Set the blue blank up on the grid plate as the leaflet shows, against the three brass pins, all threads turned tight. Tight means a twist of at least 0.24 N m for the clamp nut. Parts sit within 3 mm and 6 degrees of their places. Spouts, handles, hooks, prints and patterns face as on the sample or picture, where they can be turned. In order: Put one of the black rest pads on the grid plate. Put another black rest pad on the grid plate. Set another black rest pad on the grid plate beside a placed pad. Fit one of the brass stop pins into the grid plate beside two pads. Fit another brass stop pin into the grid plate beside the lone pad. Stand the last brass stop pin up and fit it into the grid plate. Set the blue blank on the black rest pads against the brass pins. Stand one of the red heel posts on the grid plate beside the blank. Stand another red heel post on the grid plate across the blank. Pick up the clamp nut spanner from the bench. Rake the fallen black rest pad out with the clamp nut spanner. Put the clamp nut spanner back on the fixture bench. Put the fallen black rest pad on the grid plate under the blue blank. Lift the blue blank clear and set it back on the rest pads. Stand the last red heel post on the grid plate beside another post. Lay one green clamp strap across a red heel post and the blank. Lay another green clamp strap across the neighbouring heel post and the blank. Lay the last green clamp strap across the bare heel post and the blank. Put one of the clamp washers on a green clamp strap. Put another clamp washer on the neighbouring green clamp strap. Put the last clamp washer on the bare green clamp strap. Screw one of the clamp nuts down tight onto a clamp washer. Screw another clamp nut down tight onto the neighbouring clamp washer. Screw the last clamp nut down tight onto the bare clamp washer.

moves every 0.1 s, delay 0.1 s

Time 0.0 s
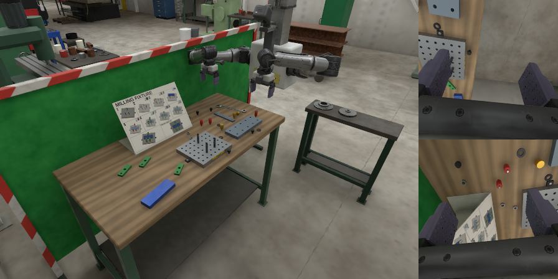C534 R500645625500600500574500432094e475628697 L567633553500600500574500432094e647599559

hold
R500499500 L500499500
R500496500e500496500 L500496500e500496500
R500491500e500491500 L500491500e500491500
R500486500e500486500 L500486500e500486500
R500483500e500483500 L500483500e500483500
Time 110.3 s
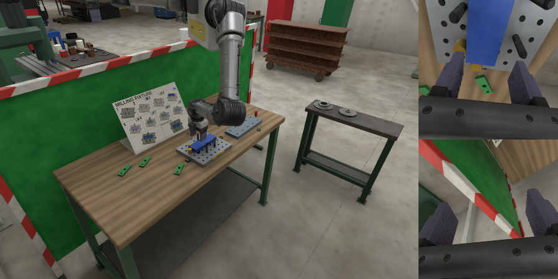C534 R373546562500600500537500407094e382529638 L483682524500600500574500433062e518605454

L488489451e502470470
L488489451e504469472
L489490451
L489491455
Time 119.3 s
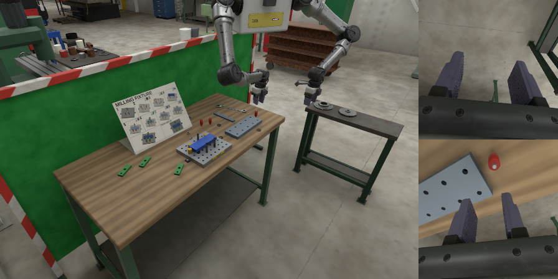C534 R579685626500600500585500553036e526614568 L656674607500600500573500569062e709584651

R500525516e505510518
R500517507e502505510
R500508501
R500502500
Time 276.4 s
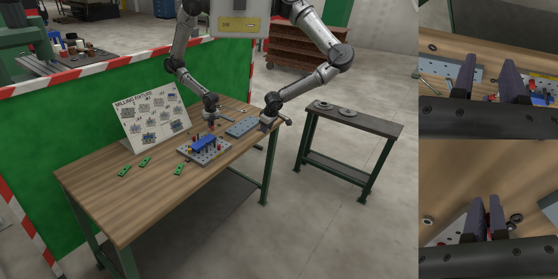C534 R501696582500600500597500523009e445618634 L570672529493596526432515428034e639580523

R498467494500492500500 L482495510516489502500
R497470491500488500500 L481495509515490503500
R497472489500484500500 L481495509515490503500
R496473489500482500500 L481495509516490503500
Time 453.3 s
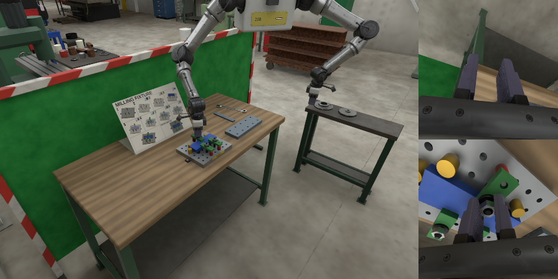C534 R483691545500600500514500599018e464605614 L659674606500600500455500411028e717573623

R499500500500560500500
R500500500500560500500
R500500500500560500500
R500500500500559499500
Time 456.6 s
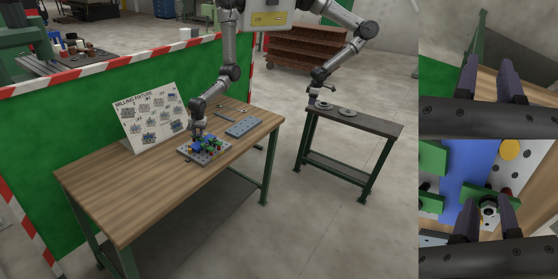C534 R483691545499600500400499505028e527626611 L659674606500600500455500411028e717573623

R500500500500442500500e470503519
R500500500500441500500
R500500501500441500500
R500500500500441500500
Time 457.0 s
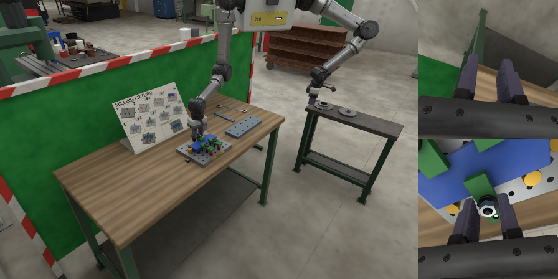C534 R483691545499600500431499427028e514627619 L659674606500600500455500411028e717573623

R500500500500440500500
R500500500500440500500e462494510
R500500500500441499500
R499500500500442499500
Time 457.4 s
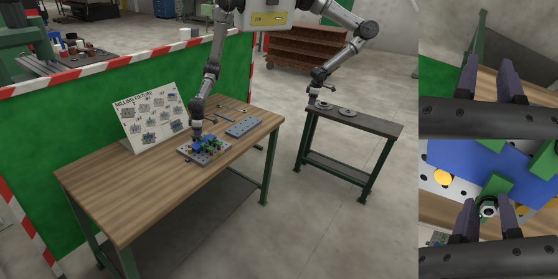C534 R483691545499600499514499401028e498624623 L659674606500600500455500411028e717573623

R500499499500441500500
R500500500500441500500
R500500500500441500500
R499500500500441500500
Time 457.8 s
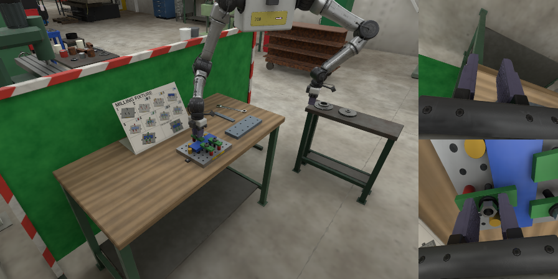C534 R483691545500600499585500448028e484619623 L659674606500600500455500411028e717573623

R500499500500441500500
R500499500500441500500
R500500499500441500500
R500500499500441500500
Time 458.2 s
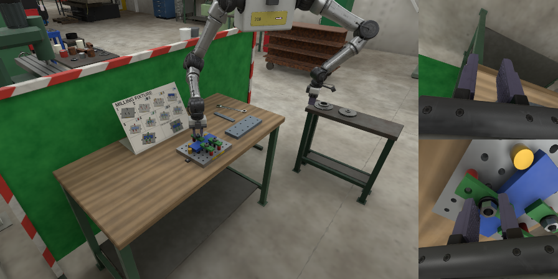C534 R483691545500600499594500533028e472612619 L659674606500600500455500411028e717573623

R500500500500440500500
R500499500500441500500
R500499500500441500500
R500500500500441500500
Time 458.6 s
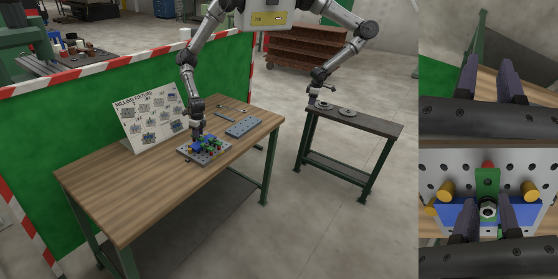C534 R483691545500600500533500594028e464605614 L659674606500600500455500411028e717573623

R500500500500441500500
R500500500500441500500
R500500500500440500500e492489489
R500500500500442500500
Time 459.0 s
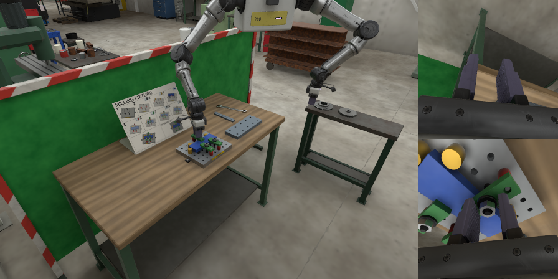C534 R483691545500600500448500585028e460599609 L659674606500600500455500411028e717573623

R500500500500452500500
R500499499500465501472
R500500500500481500500
R500500500500493500500
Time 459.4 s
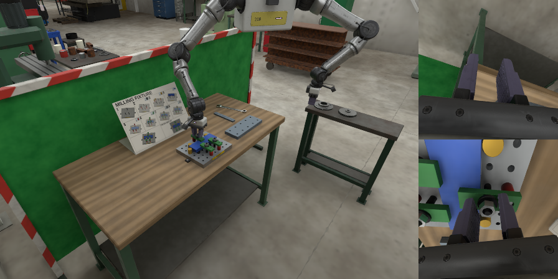C534 R483691545499600500407500537028e458596606 L659674606500600500455500411028e717573623

hold
hold
hold
hold
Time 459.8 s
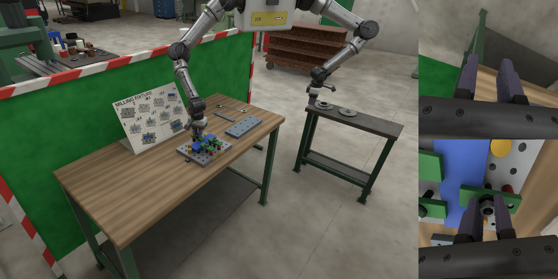C534 R483691545500600500406500535018e458596606 L659674606500600500455500411028e717573623

hold
R499500500500513500500
R499500500500527500500
R499500500500541500500
R499500500500551500500
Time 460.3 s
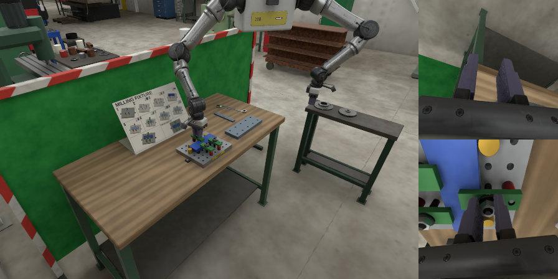C534 R483691545500600500425500566018e459598608 L659674606500600500455500411028e717573623

R499500500500555499500
R499500500500555499500e510514513
R499500500500556500500
R499500500500556500500
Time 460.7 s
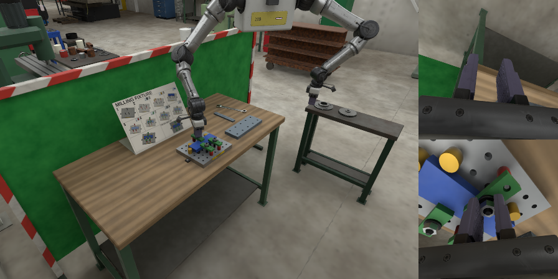C534 R483691545500600500498500600018e463604613 L659674606500600500455500411028e717573623

R499500500500556500500
R499500500500556500500
R499500500500556499500
R499500501500556499500
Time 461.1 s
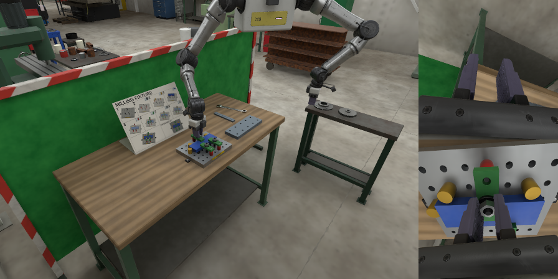C534 R483691545500600500573500568018e469610617 L659674606500600500455500411028e717573623

R499500501500556500500e521516512
R499500501500556500500
R499500501500556500500
R499500501500555499500
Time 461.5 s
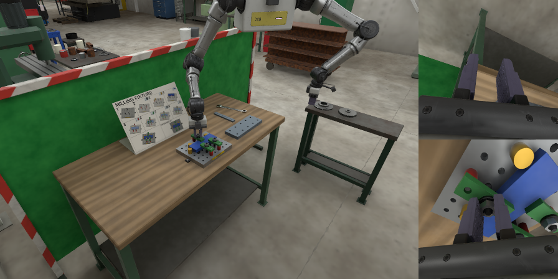C534 R483691545500600499600500491018e479616622 L659674606500600500455500411028e717573623

R500500501500555499500
R500500501500556500500
R500500501500556500500
R500500501500556499500
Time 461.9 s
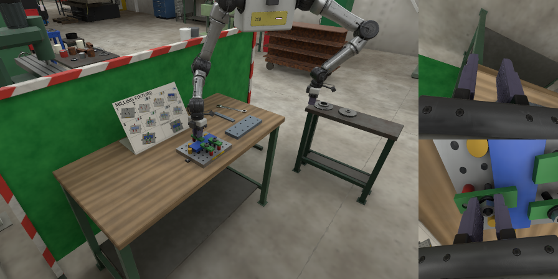C534 R483691545500600499560500420018e491622623 L659674606500600500455500411028e717573623

R500500500500556499500
R500500500500556500500
R500500500500556500500
R500500500500555500500
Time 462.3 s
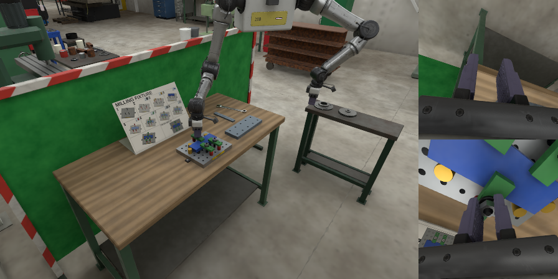C534 R483692545500600500480500402018e505626621 L659674606500600500455500411028e717573623

R500500500499555500500
R500500500499556500500
R500500500500556500500
R499500500500554500500
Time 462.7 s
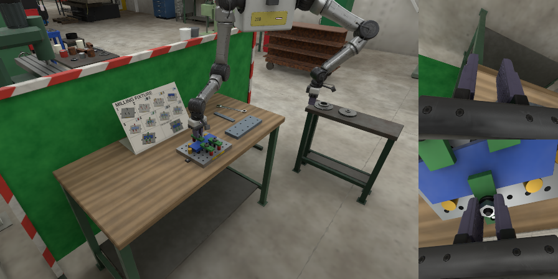C534 R483692545499600500414499449018e519627616 L659674606500600500455500411028e717573623

R499500500500545500500e520498488
R499500500500533500510
R499500500500518500500
R499500500500507500500
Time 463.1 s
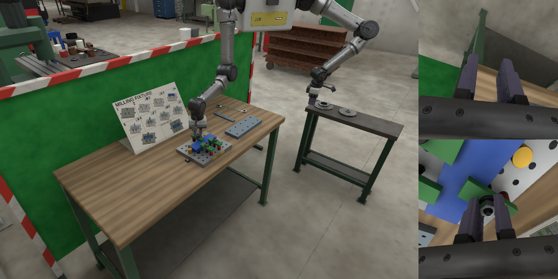C534 R483692545500600500400500497018e526626611 L659674606500600500455500411028e717573623

hold
hold
hold
hold
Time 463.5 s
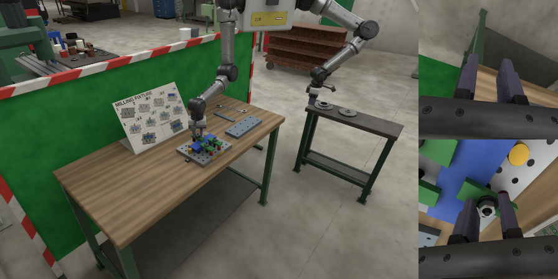C534 R483692545500600500400500499028e526626611 L659674606500600500455500411028e717573623

hold
R500500500499489500500
R500500500499477500500
R500500500500467500500
R500500500500459500500
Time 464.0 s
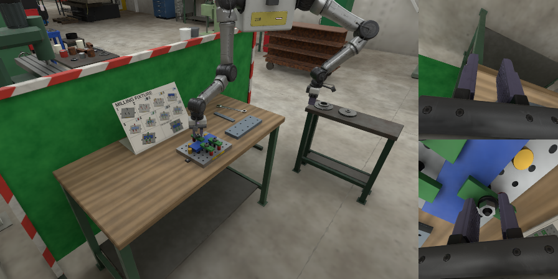C534 R482692545499600499403499476028e522626614 L659674607500600500455500411028e717573623

R500500500500455500500e474501514
R500500501500456500500
R500500500500464500500
R501500500500473500472
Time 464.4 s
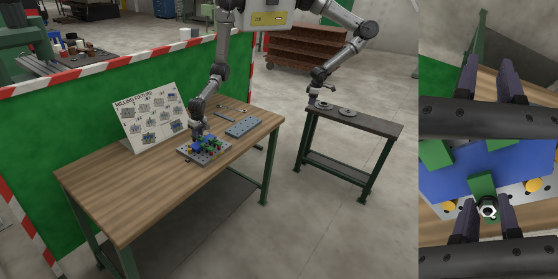C534 R482692545499600499437499423028e512627619 L659674606500600500455500411028e717573623

R500500500500485500500
R500500500500495500500
hold
hold
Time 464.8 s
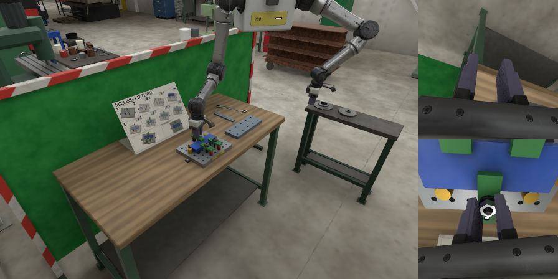C534 R483692545499600499453499412019e510626620 L659674606500600500455500411028e717573623

hold
hold
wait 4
R501501500500509500500
R501501500500520500500
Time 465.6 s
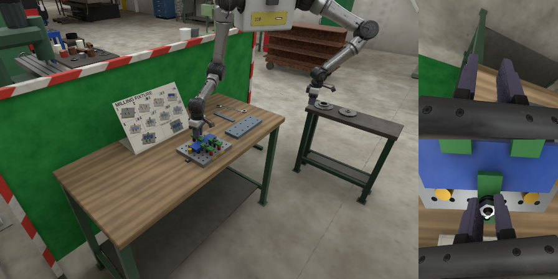C534 R483692545499600499451499413018e511627619 L659674606500600500455500411028e717573623

R501501499500530500500
R501501499500535499500
R501501499500533499500
R501501499500527500500
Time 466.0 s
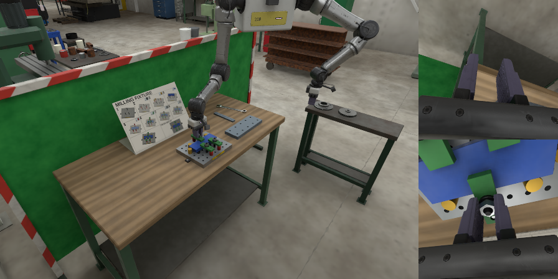C534 R483692545500600500418500442018e519627616 L659674607500600500455500411028e717573623

R501500499500526500500e511499494
R501500499500527500500
R500500499500528500500
R500500499500526500500
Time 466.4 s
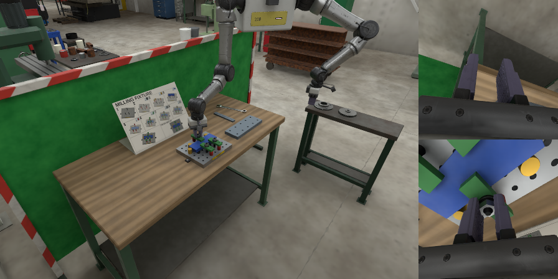C534 R483692545500600500402500478018e524626613 L659674607500600500455500411028e717573623

R500500499500517500500
hold
hold
R500500499499506500500
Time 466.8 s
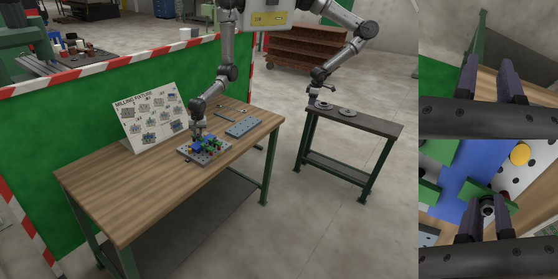C534 R483692545500600500400500498018e526626611 L659674607500600500455500411028e717573623

R500500499499512500500
R500500499500514500500
R500500499500515500500
R500500499500520500500
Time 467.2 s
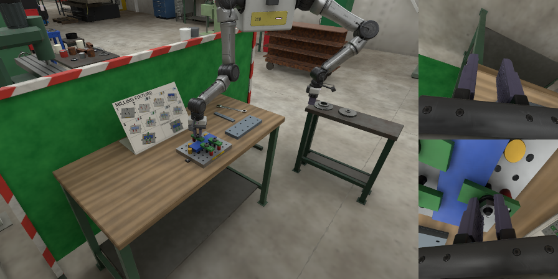C534 R483692545500600500401500515018e529625609 L659674607500600500455500411028e717573623

R500500499500523500500
R500500499500516500500
hold
hold
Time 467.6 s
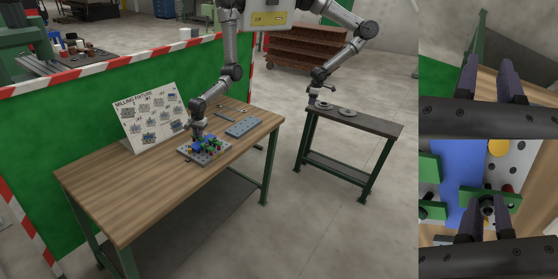C534 R483692545500600500408500539018e532624607 L659674607500600500455500411028e717573623

R500500499500500500510
hold
hold
hold
hold
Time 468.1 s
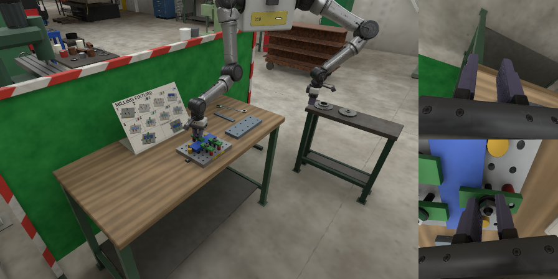C534 R483692545500600500408500539028e532624607 L659674606500600500455500411028e717573623

hold
hold
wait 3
R499500501
hold
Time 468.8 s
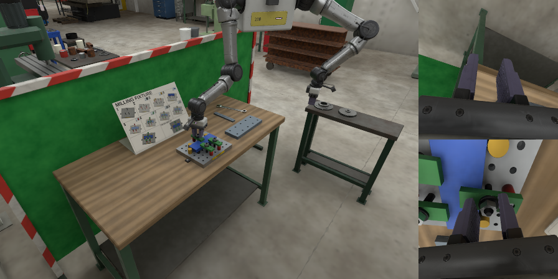C534 R483692545500600500408500539028e532624607 L659674606500600500455500411028e717573623

R499500500
hold
hold
R500500500500486500500
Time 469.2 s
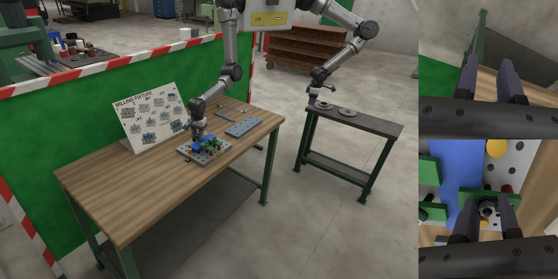C534 R483692545500600500408500539028e532624607 L659674606500600500455500411028e717573623

R500500500500471500500
R500500501500457500500
R500500500500447500500
R499500500500443500500
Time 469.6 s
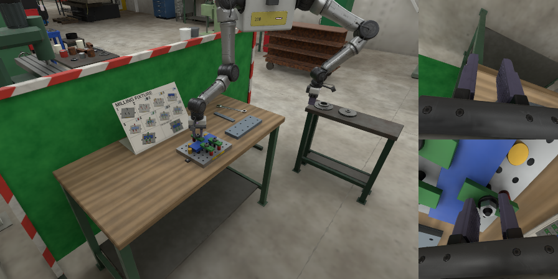C534 R483692545499600500402499480028e525626612 L659674606500600500455500411028e717573623

R500500500500442500500
R500500500500441500500
R500500500500441500500e466500516
R500500500500442500500
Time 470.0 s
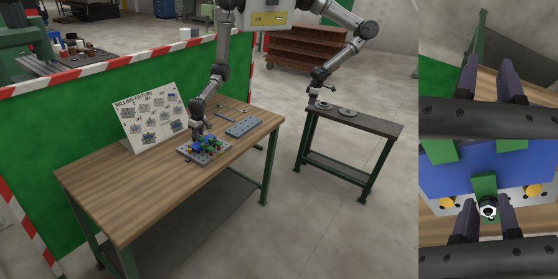C534 R483692545499600500453499412028e512627619 L659674606500600500455500411028e717573623

R500500500500442499500
R500500500500441499500
R499500500500441500500
R500500500500442500500
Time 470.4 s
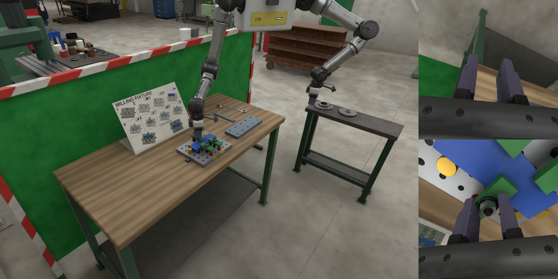C534 R483692545499600499538500407028e498624623 L659674606500600500455500411028e717573623

R500500499500444500500
R499500500500453500500
R500500500500465499472
R501500500500481499500
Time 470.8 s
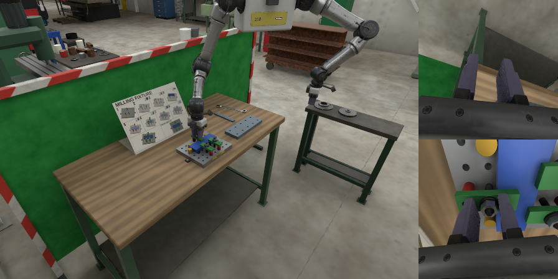C534 R483692545500600499589500454028e486620623 L659674606500600500455500411028e717573623

R500500500500493500500
hold
hold
hold
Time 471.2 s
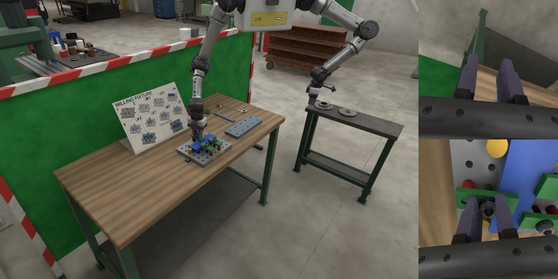C534 R483692545500600499591500460019e486620623 L659674606500600500455500411028e717573623

hold
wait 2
R499499500500506500500
R499499500500512500500
R499499500500514500500
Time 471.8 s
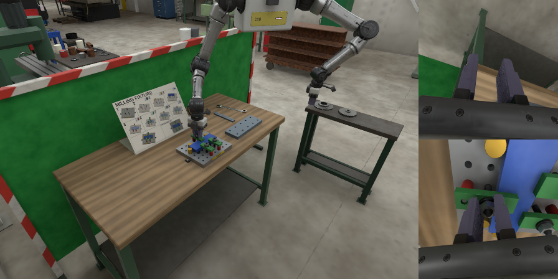C534 R483692545500600499589499454018e487621623 L659674606500600500455500411028e717573623

R499499500500515500500
R499499500500520500500
R499499500500523500500
R499499500500516500500
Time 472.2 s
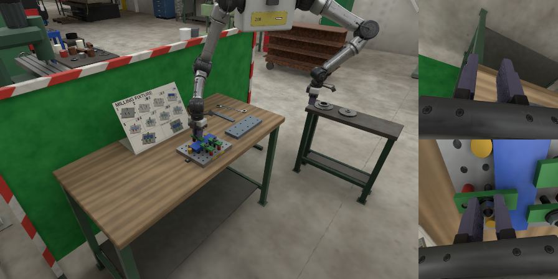C534 R483692545500600499573499432018e491622623 L659674606500600500455500411028e717573623

hold
hold
R499499500500505500500
R499499500500511500500
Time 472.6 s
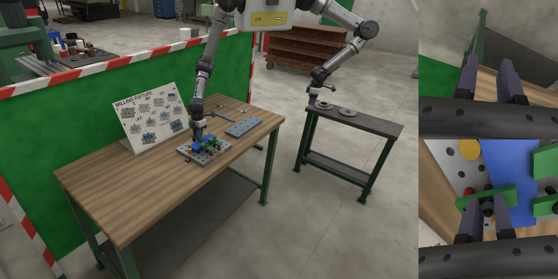C534 R483692545500600499566499425018e493623623 L659674606500600500455500411028e717573623

R499499500500514500500
R499499500500515500500
R499499500500519500500
R499499500500523500500
